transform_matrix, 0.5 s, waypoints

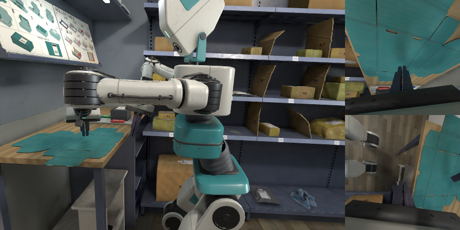R 343 -102 38, 24 1 -97, 97 1 24, 3. L 559 -53 49, 28 -58 -77, 90 43 0, 4. Base. Camera 119 782 339, 3 -98 -21, -100 -4 4
right matrix: -0.015 0.970 0.241 0.343 1.000 0.014 0.005 -0.102 0.002 0.241 -0.971 0.038; gripper: 0.003
left matrix: -0.332 0.901 0.279 0.559 0.691 0.434 -0.578 -0.053 -0.642 0.001 -0.766 0.049; gripper: 0.004
base: 0.000 0.000 0.000

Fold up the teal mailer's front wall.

right matrix: -0.016 0.970 0.241 0.343 1.000 0.015 0.006 -0.102 0.002 0.241 -0.970 0.038; gripper: 0.007
left matrix: -0.332 0.901 0.280 0.565 0.691 0.434 -0.578 -0.054 -0.642 0.001 -0.767 0.014; gripper: 0.007
